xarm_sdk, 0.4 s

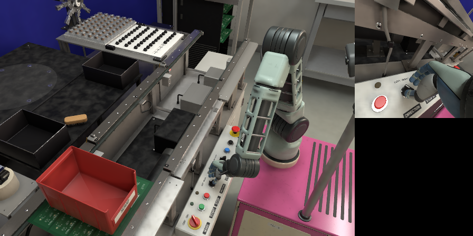R 477 286 730, 18 16 -97, 64 -77 -1, 19, tips 13 23 105, 18 55 106, 3 55 105, -10 56 102, -23 57 92. Camera 308 1012 1687, 31 -69 -66, -91 -42 1
arm.set_servo_cartesian([476.9, 286.1, 730.1, -179.5, -13.7, 39.9])
arm.set_gripper_position(204)
arm.move_thumb(12.8, 23.3, 104.7)
arm.move_index(17.6, 55.2, 105.7)
arm.move_middle(3.4, 55.3, 105.2)
arm.move_ring(-10.4, 55.6, 102.3)
arm.move_little(-23.2, 56.8, 91.8)

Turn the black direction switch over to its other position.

arm.set_servo_cartesian([477.3, 285.3, 713.4, -179.5, -13.8, 39.8])
arm.set_gripper_position(203)
arm.move_thumb(12.6, 22.8, 104.5)
arm.move_index(17.6, 55.1, 105.7)
arm.move_middle(3.4, 55.4, 105.2)
arm.move_ring(-10.5, 55.5, 102.3)
arm.move_little(-23.1, 56.6, 91.8)
